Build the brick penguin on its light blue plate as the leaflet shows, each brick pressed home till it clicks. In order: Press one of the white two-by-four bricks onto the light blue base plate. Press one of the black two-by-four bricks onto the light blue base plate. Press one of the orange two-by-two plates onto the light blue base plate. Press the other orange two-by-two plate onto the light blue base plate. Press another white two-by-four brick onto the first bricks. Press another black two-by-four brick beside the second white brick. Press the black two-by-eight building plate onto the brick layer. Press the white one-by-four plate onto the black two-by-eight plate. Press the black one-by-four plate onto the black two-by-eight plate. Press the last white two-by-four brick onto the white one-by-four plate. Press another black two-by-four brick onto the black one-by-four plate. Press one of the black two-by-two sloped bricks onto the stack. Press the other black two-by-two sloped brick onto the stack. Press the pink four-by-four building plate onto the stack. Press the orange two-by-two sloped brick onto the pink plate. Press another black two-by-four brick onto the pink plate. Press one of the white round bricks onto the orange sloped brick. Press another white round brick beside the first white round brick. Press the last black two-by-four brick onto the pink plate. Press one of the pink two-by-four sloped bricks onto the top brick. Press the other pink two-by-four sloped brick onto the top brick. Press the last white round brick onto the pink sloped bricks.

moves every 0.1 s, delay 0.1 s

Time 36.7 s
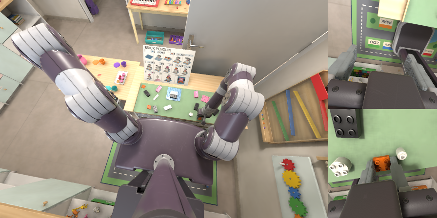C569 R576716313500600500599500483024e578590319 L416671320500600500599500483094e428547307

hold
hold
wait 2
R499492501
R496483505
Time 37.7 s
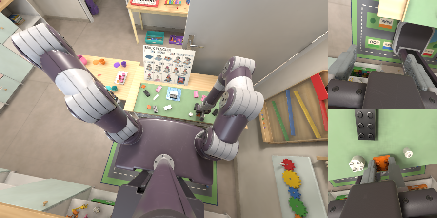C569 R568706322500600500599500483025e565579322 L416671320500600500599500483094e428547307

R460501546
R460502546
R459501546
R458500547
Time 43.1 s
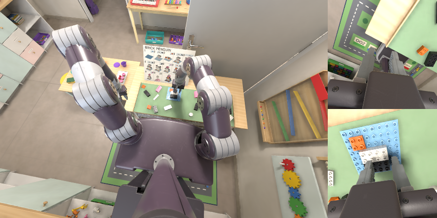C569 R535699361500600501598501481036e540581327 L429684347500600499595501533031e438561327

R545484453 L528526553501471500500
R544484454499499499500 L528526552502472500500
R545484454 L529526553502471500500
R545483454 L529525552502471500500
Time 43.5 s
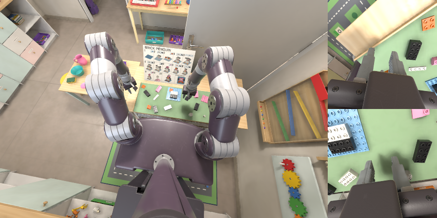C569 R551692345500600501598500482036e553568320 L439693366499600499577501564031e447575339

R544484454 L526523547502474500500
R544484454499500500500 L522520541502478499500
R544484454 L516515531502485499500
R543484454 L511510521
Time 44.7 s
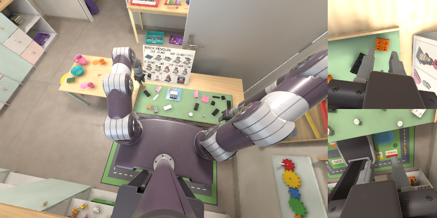C569 R603672291500600500599500483036e591546283 L451704390500600500548500588031e454593347

R510496490
hold
R501501498
hold
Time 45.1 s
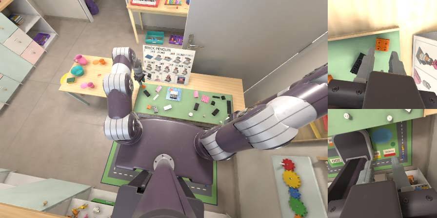C569 R606670288500600500599500484036e592546280 L451704390500600500548500588031e454593347

L500501499
L500509499500499500500
L500519499500497500500
L499524499500497500500
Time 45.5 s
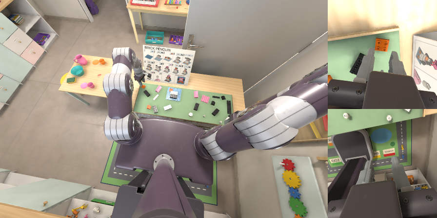C569 R606670288500600500599500484036e592546280 L451706390500600499547501588031e454596347

L499524499501497500500
L500519498
L500512499
L500505499
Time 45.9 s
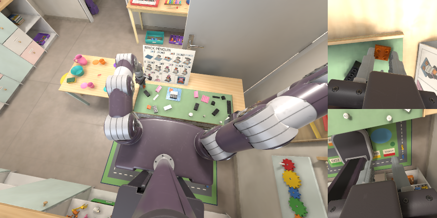C569 R606670288500600500599500484036e592546280 L451715389500600500544500590031e454603347

hold
hold
L499501500500500500469
hold
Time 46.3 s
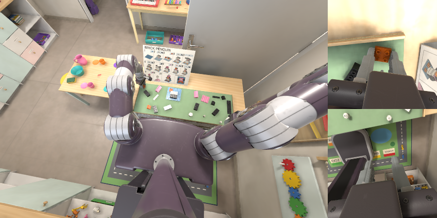C569 R606670288500600500599500484036e592546280 L451715389500600500544500590031e454603347

hold
L500500499
hold
hold
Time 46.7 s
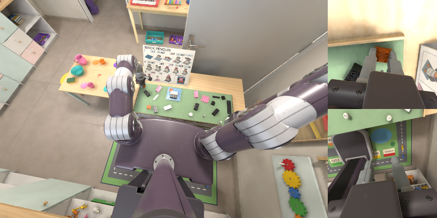C569 R606670288500600500599500484036e592546280 L451716389500600500544500590025e454603347

hold
L502491499500505500500
L508481498500510500500
L525476495500518500500
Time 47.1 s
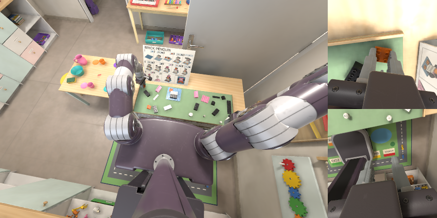C569 R606670288500600500599500483036e593546280 L452712389500600500550500587025e455599347

L544479492499524500500
L558487490499527500500
L564495489499529499500
L567499489500530499500
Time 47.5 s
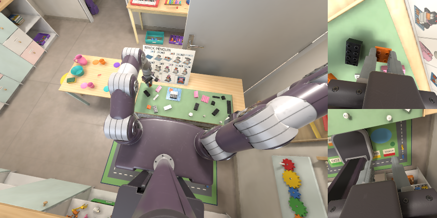C569 R606670288500600500599500483036e592546280 L473705386499600500578501562025e469592346

L567500488500530499500
L566500489500529499500
L566500489500529499500
L565500488500529499500
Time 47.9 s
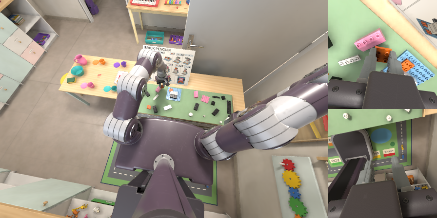C569 R606670288500600500599500483036e592546280 L501705382499600500597501525025e486594341

L564499489500529499500
L560500490500527499500
L551501491499523499500
L537503493500514499500
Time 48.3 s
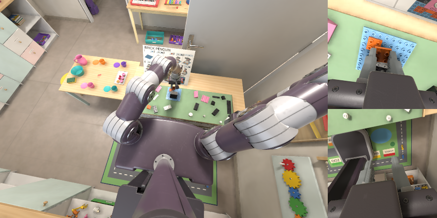C569 R606671288500600500599500483036e592546280 L525705378499600500599501487025e500599336

L524503495
L511503498
hold
hold
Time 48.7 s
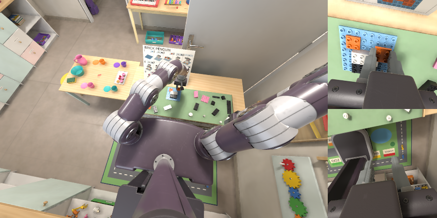C569 R606670288500600500599500484036e592546280 L532706377500600500598500483025e503602334

hold
L498505499
L497510499
L497515499
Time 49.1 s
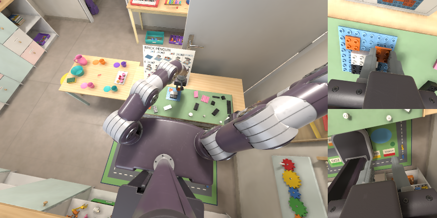C569 R606670288500600500599500484036e592546280 L531707377500600500598500483025e503604334

L497518499
L498516499
L497512498
L498506498
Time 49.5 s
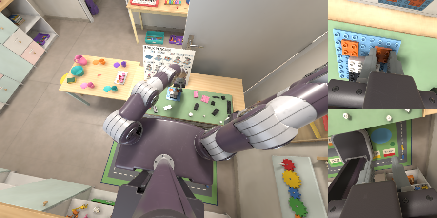C569 R606670288500600500599500484036e592546280 L531713377500600500598500483025e502609334

L498503497
L499503497
L501502498
L501501498
